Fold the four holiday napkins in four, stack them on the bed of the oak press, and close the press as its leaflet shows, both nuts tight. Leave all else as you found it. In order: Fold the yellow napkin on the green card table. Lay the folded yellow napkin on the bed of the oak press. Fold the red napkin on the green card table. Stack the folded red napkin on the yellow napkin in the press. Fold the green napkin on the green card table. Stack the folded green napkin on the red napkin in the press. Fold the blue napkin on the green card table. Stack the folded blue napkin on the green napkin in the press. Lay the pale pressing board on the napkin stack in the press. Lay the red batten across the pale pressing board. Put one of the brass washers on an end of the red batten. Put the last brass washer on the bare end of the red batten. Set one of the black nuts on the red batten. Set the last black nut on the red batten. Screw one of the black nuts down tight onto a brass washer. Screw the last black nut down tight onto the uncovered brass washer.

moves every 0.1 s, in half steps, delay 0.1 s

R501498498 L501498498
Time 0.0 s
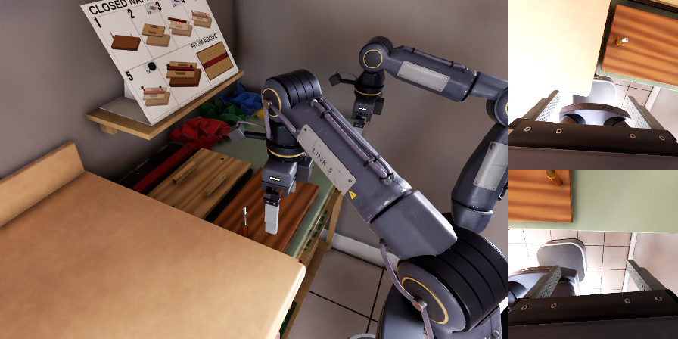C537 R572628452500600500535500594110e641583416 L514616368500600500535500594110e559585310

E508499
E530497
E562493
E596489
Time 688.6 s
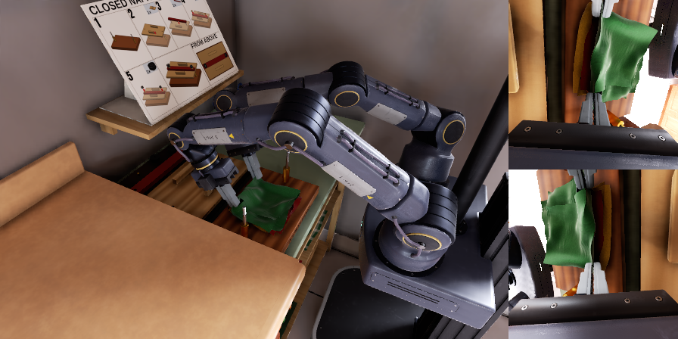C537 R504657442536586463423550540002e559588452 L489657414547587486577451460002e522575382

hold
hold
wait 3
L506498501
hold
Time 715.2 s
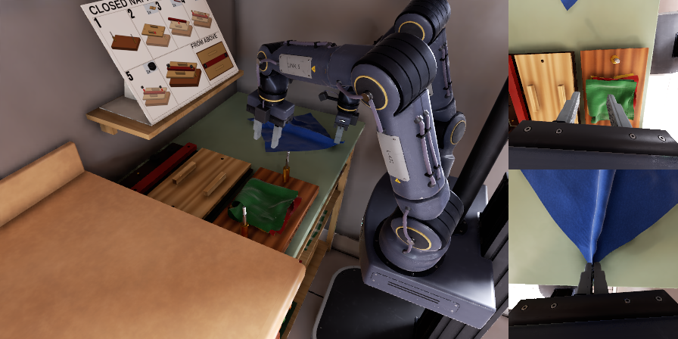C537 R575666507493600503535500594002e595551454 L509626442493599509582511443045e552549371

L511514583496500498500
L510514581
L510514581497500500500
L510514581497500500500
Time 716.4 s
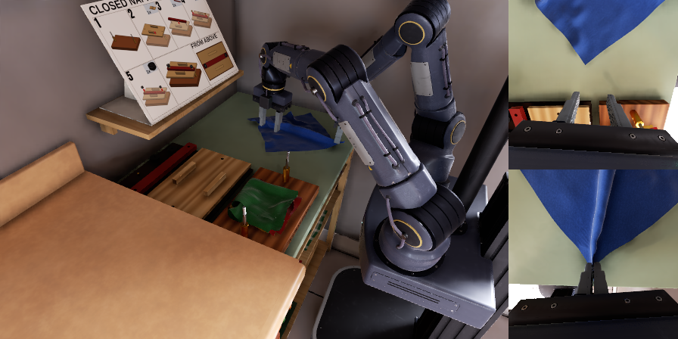C537 R575666507493600503535500594002e595551454 L513641486496600503581505442045e541567412

L507546548
L507544548498502501500
L508544547497502500500
L507542542
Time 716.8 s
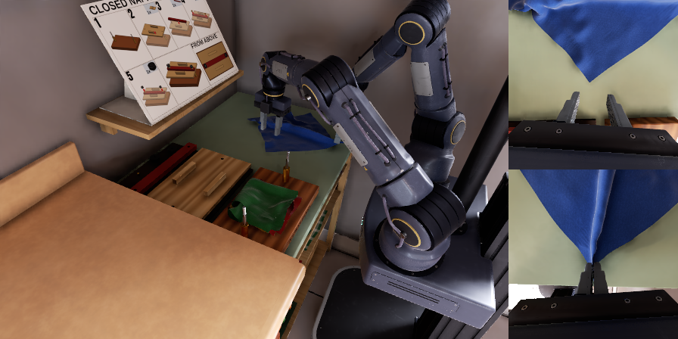C537 R575666507493600503535500594002e595551454 L514651497497600502581503441045e540576423

L505528526
hold
hold
hold
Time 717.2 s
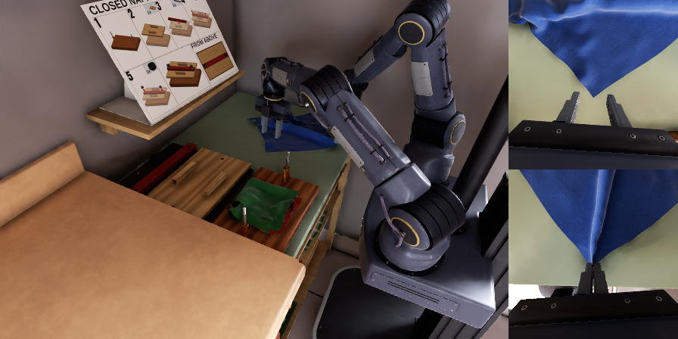C537 R575666507493600503535500594002e595550454 L515657503498600501580502441045e541583429

R502498499
hold
hold
L500498497
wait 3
L503522498499504498500
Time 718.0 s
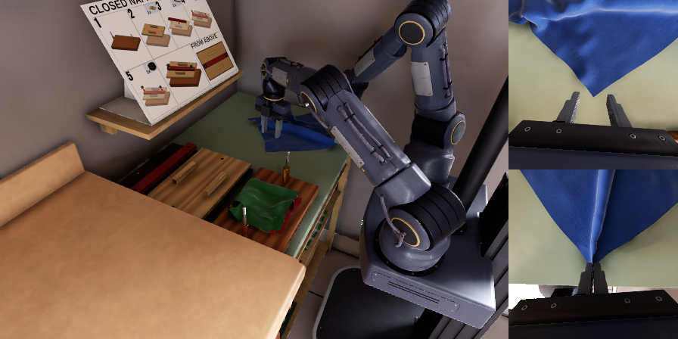C537 R575666507493600503535500594002e595550454 L515657503498600501580503441045e541582429

L506546498500506497500
L506560498500508497500
L506552498500508497500
L504538499499506498500
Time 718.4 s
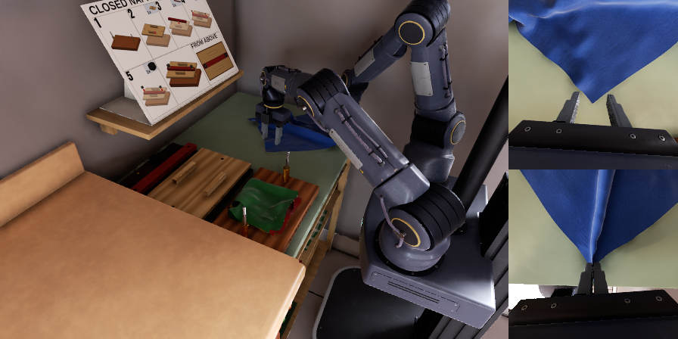C537 R575666507493600503535500594002e595550454 L516665503499600501578501438045e539585430

L502524499
L500512500
L500510497
L502506496
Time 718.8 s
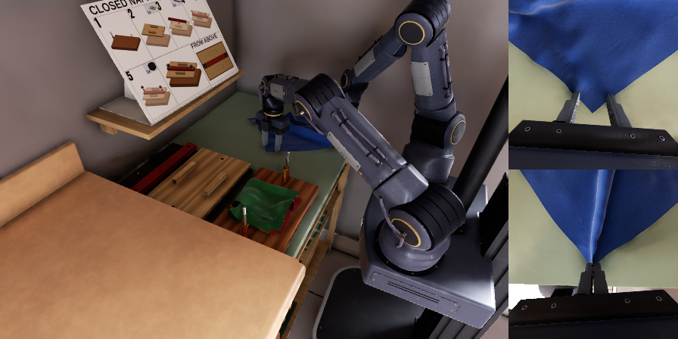C537 R575666507493600503535500594002e595550454 L516671503500600500576500436045e539589431

L500502497500500500497
L500502497500500500496
L500502497500500500509
hold
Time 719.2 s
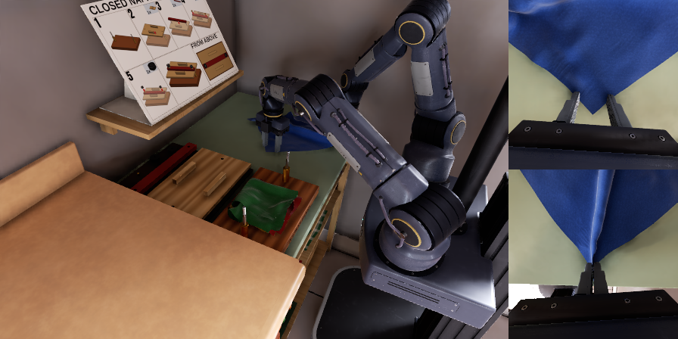C537 R575666507493600503535500594002e595550454 L516672503500600500576500436043e538589431

hold
hold
hold
hold
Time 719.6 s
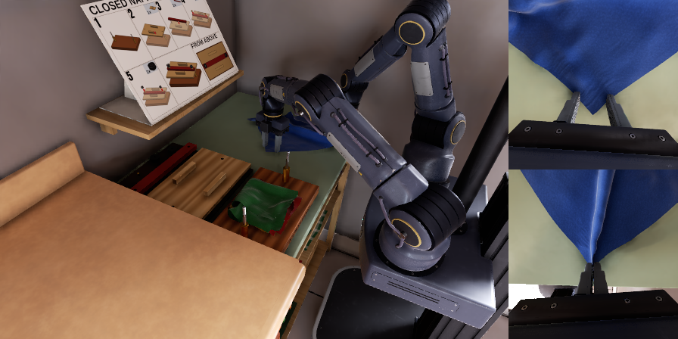C537 R575666507493600503535500594002e595550454 L516672503500600500577500436044e538589431

hold
L503502498500500500494
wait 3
L500502497
hold
L500502497500500500495
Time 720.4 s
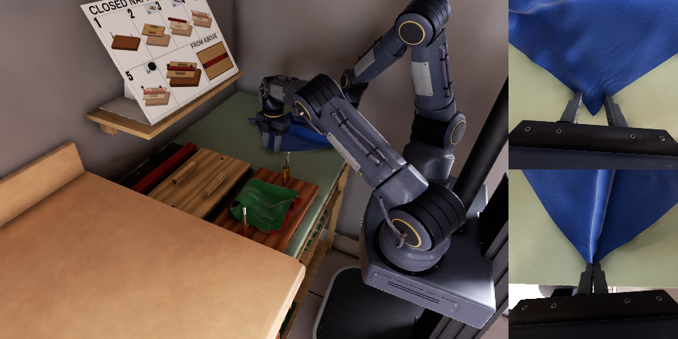C537 R575666507493600503535500594002e595550454 L516672503500600501576500436038e538589431

hold
hold
hold
L502502499498500501494
hold
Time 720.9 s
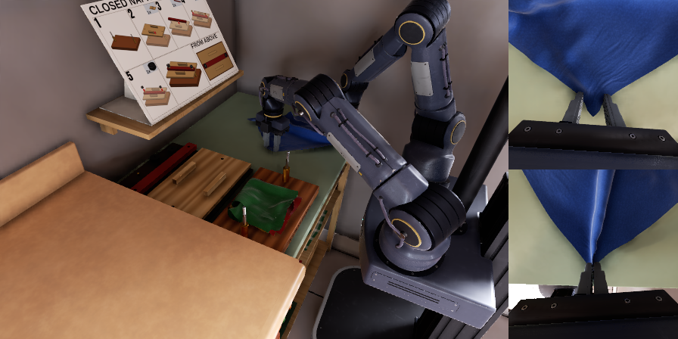C537 R575666507493600503535500594002e595550454 L516672503500600501577500436033e538589431

L502502499500500500500
hold
L500502497500500500494
hold
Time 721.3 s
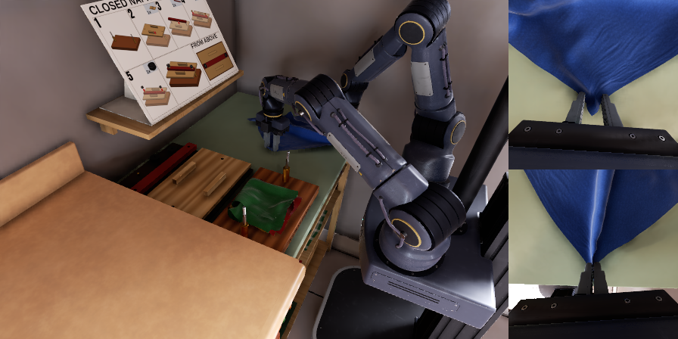C537 R575666507493600503535500594002e595550454 L516672503500600500577500436027e538589431

hold
hold
R502498499500498500500 L500502497500500500494
hold
L500502497
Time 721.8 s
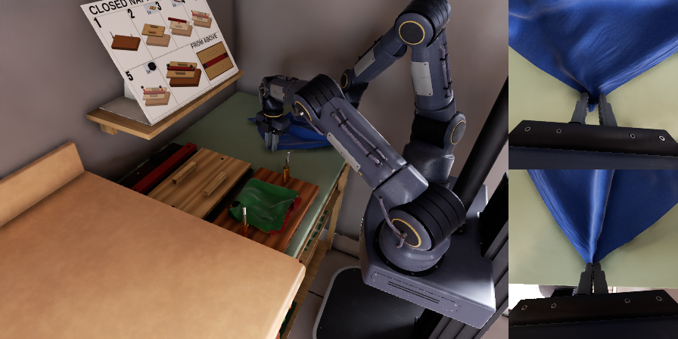C537 R575666507493600503535500594002e595550455 L516672503500600500577500436016e538589431

hold
L500502497500500500494
hold
R503500498
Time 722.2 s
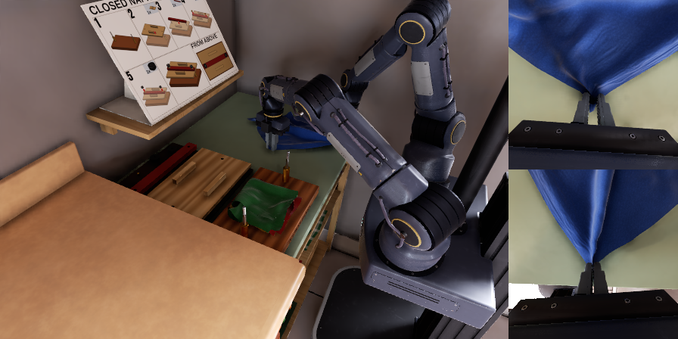C537 R575666507493600503535500594002e595550455 L516672503501600501577500436012e538589431

hold
L500502497498500501495
hold
hold
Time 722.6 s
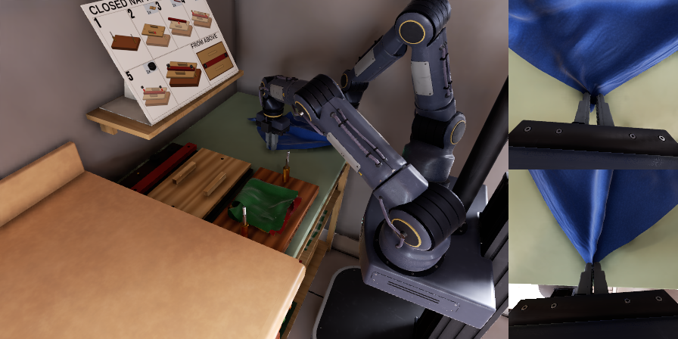C537 R575666507492600503535500594002e595550455 L517672503501600500577500436010e538589431

hold
L498502497501500502495
hold
hold
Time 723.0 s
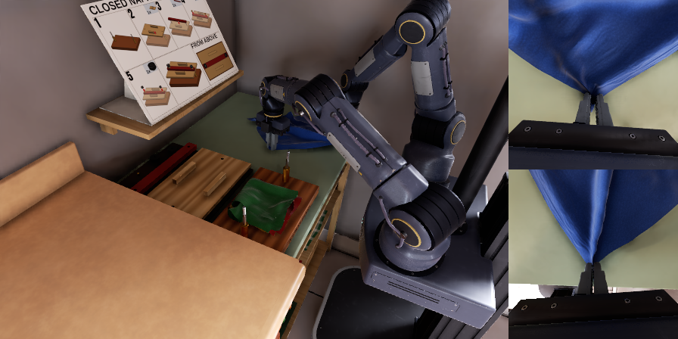C537 R575666507492600503535500594002e595550455 L517672503500600501577500436008e538589431

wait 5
R503484500 L500482497498498501500
R502470503502496499500 L503462498498496501500
R501462504 L504448499500494500500
R500464503502496499500 L505450496500494500500
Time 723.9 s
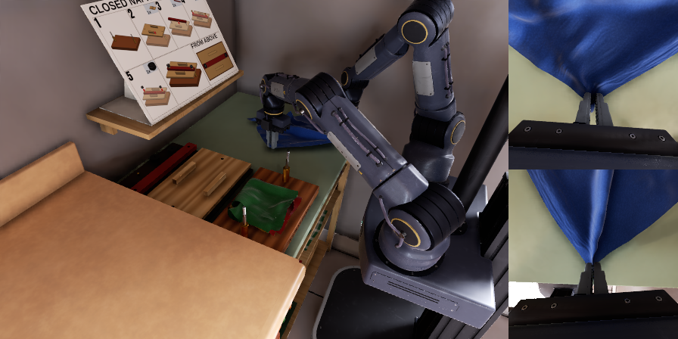C537 R575664508493600503534500594002e597550453 L517668503500600500577500437008e539587431

R500466503502494499500e511500481 L506448498501494502500
R498464507502492499500e511498484 L506448498501494502500
R490450526503482500500e514494499 L506440495502488503500
R483434546506470501500 L505430491505480506500
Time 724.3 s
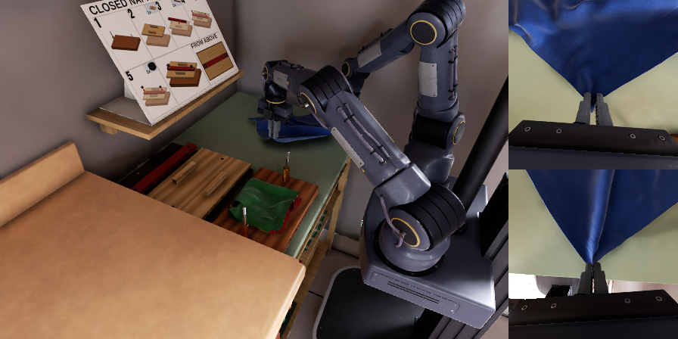C537 R575656509493600504530499595002e600549449 L518658503500600501580501440008e541582429

R479430554508464501500 L504426489506476508500
R477428556510464500500 L504426489506476508500
R476428557510464500500 L504426489505476509500
R476428557510462500500e510492533 L506424488505478509500
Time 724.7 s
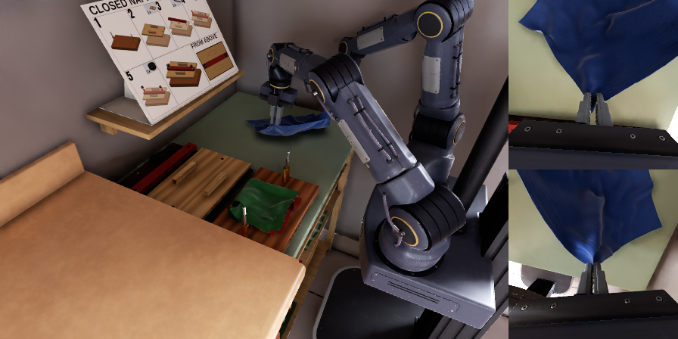C537 R570642520491599507507494600002e605546454 L518643501494600504589507454008e545573424

R477430556508462501500 L506426488505478506500
R476430554508464501500 L503426488506476508500
R465430550512466503500 L504426489507476509500
R453428544515468506500 L505428491510478510500
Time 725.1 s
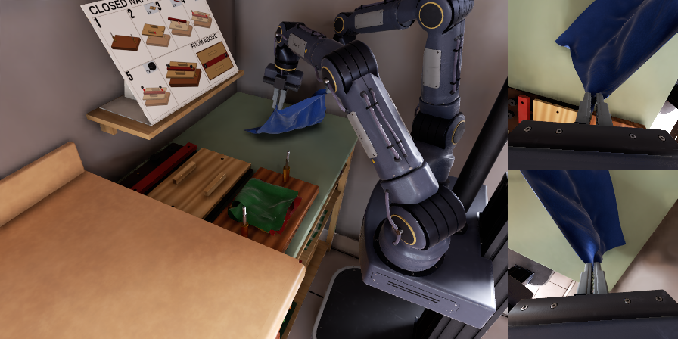C537 R565627532489599510479488597002e608544461 L519627499487599507594514470008e550566420

R446428542516470508500e496502524 L504430492511480511500
R445428543516470508500e490504526 L504428492511478511500
R445430540516470508500e488504530 L505428491511478511500
R445428540515470509500e487506533 L502428493511480511500
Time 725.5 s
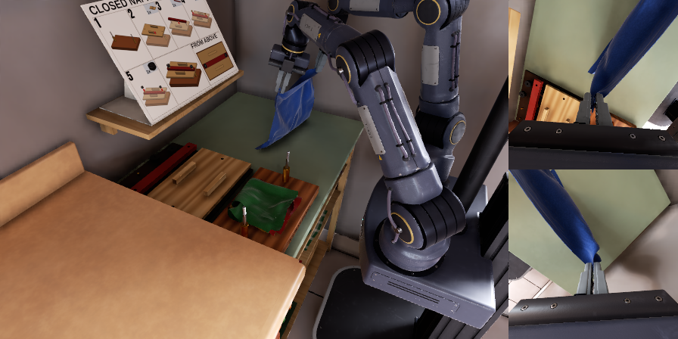C537 R554612542482597517459476588002e608544467 L520613497478597512596523487007e556559416

R449436532513478510500 L485438504510484513500
R452446527510488510500 L464448515509490511500
R453452521509492511500 L455454520507494509500
R456456519509494511500 L455456520507494509500
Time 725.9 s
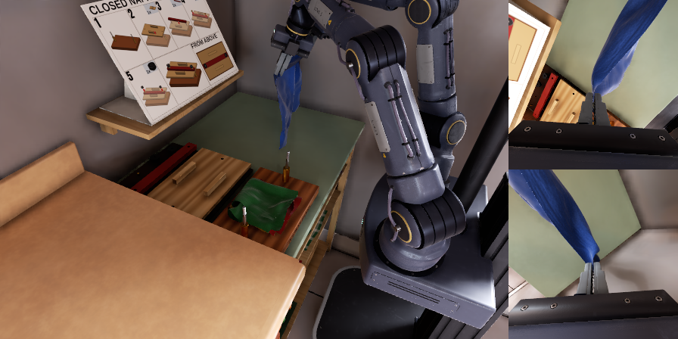C537 R543599550473594522447466578002e605546473 L517599499468594516595532501002e559558416

R473472511 L473472511506496508500
R490488503502498503500 L491488502
R500496497
hold
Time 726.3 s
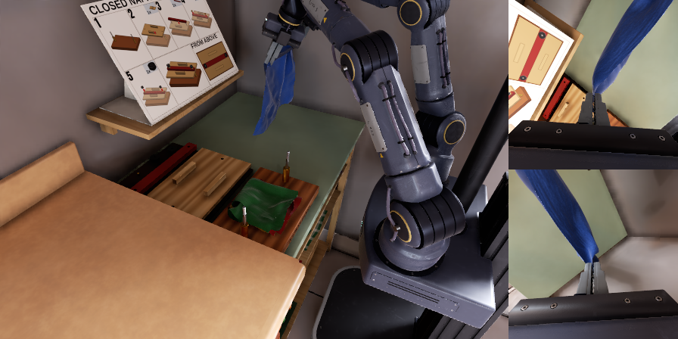C537 R537593553467591525447461575002e603547475 L510593502464591518593536505002e558561420

hold
hold
hold
R502500496
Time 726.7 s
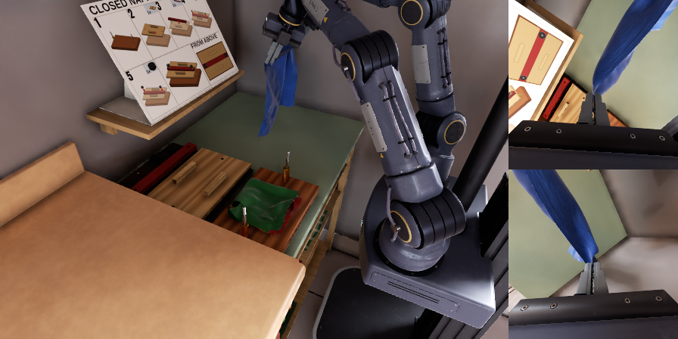C537 R537593553467591525447460575002e603547475 L510593502463591518593536505002e558561420

hold
hold
hold
hold
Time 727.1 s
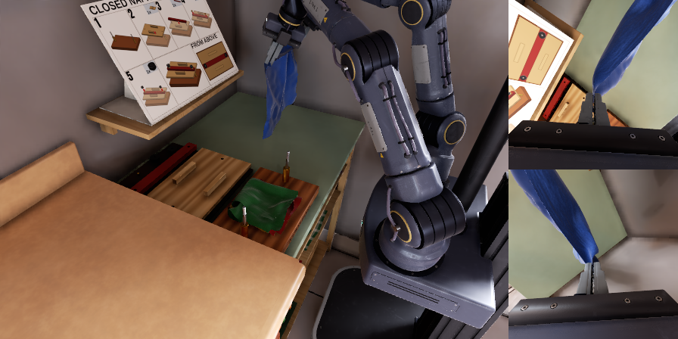C537 R537593552467591525447460575002e603547475 L510593502463591518593536505002e558561420

hold
hold
hold
hold
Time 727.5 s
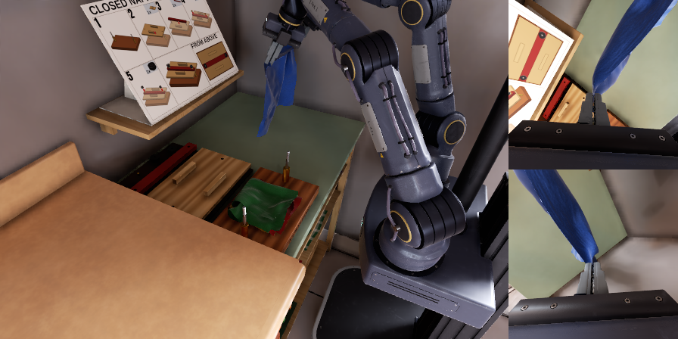C537 R537593552467591525447460575002e603547475 L510593502463591518593536505002e558561420

hold
hold
hold
hold
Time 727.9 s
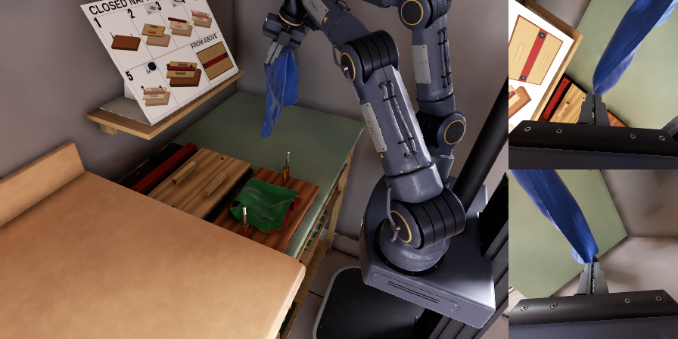C537 R537593552467591525447460575002e603547475 L510593502463591518593536505002e558561420

hold
hold
hold
hold
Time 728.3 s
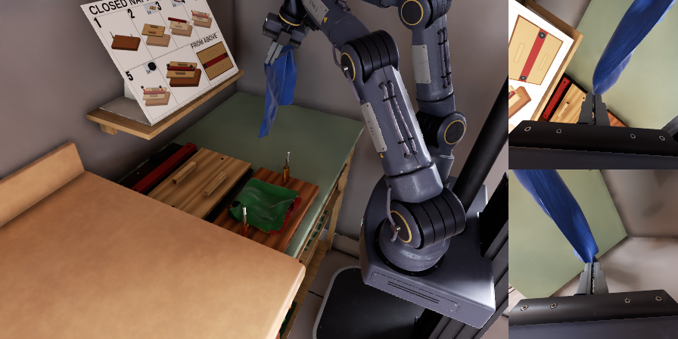C537 R537593552467591525447460575002e603547475 L510593502463591518593536505002e558561420

hold
hold
hold
hold
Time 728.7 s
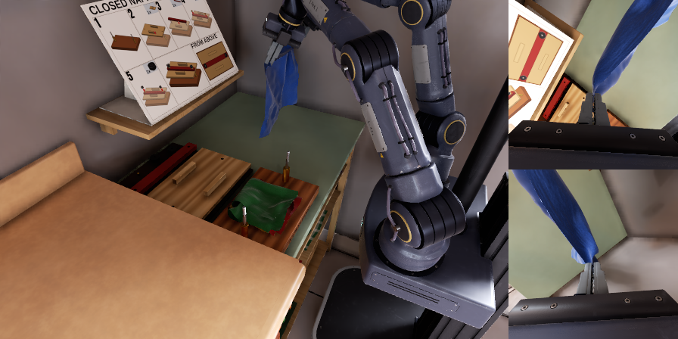C537 R537593552467591525447460575002e603547475 L510593502463591518593536505002e558561420

hold
hold
hold
hold
